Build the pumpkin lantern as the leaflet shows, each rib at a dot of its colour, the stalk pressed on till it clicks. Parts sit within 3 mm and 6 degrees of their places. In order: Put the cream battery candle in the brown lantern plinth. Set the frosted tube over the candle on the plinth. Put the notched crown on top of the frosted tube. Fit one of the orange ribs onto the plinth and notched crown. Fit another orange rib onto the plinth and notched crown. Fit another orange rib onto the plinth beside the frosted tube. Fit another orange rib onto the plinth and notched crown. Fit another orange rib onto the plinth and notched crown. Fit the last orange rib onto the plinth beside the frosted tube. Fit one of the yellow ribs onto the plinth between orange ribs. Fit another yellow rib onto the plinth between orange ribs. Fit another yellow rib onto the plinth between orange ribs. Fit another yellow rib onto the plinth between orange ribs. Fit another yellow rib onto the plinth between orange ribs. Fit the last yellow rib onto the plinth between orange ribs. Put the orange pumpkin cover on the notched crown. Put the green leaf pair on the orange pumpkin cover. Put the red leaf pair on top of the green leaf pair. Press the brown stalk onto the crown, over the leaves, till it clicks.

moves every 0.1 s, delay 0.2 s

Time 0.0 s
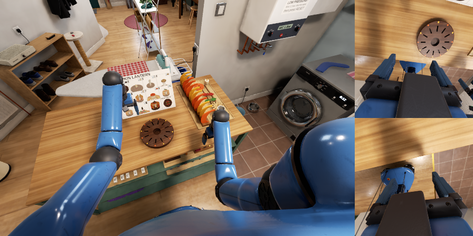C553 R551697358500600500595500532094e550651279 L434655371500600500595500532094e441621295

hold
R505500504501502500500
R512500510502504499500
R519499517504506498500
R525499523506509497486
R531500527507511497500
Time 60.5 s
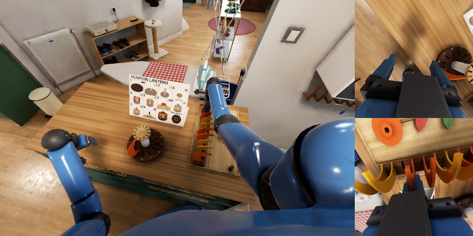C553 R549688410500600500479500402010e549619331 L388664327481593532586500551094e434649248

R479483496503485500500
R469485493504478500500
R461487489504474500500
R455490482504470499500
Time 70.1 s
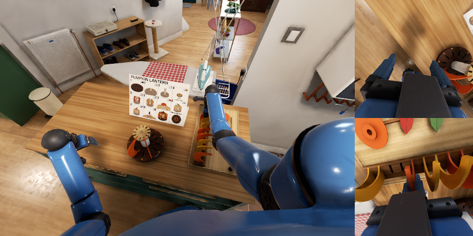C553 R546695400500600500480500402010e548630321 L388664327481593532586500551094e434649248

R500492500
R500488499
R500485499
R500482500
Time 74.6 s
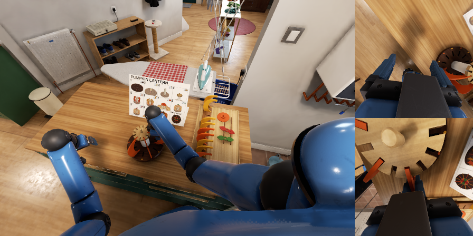C553 R472693358500600500505500600010e521641295 L388664327481593532586500551094e434649248

hold
R500501500500500500512
hold
hold
hold
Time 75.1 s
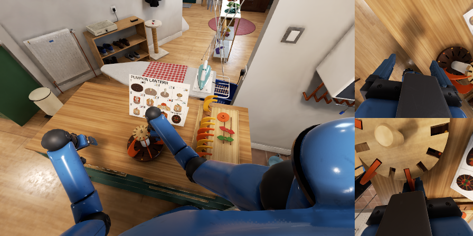C552 R472693358500600500505500600014e521641295 L388664327481593532586500551094e434649248

hold
hold
R502497499
R505494499
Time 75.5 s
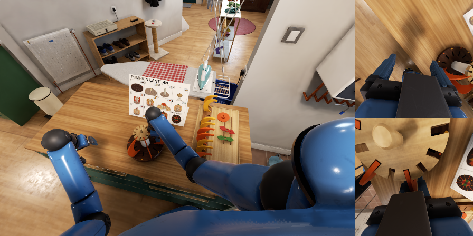C553 R472694358500600500505500600022e522641295 L388664327481593532586500551094e434649248

R510490499
R515487499
R519484499
R522481499
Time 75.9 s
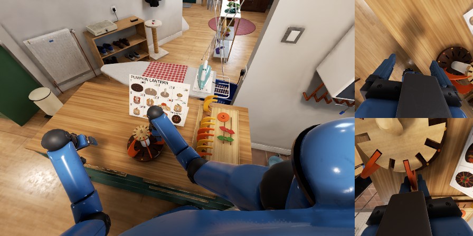C553 R476690357500600500505500600022e524642294 L388664327481593532586500551094e434649248

R524482499500504500500
R525485501501513501500
R526488503502521502500
R527490504502528503500
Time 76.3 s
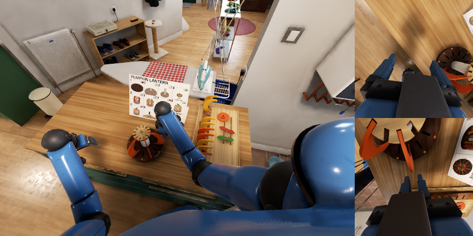C553 R486682358499600501514499599022e529645292 L388664327481593532586500551094e434649248

R527492505501535505500
R527494506501539505500
R528495507500542505500
R528495507498545507500
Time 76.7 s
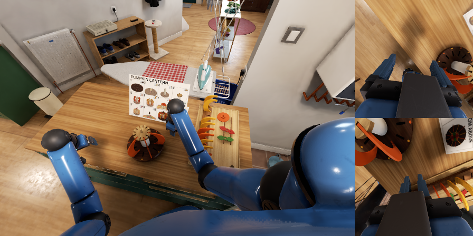C553 R498678360494600505561499579022e535647290 L388664327481593532586500551094e434649248

R528496507497546507500
R528497507497547507500
R528497507496547507500
R527498507495547507500
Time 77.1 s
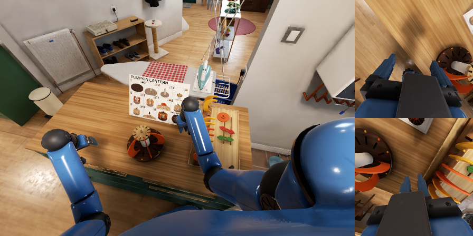C553 R511677363488599508597510521022e541648288 L388664327481593532586500551094e434649248

R526499507494547507500
R526499507493546508500
R525499507492546508500
R524499506492546508500
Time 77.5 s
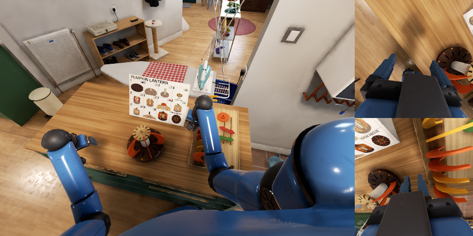C553 R523676367482598509585520450022e545648289 L388664327481593532586500551094e434649248

R522499506491545507500
R520500505490543507500
R518500504490539506500
R517500503490535505500
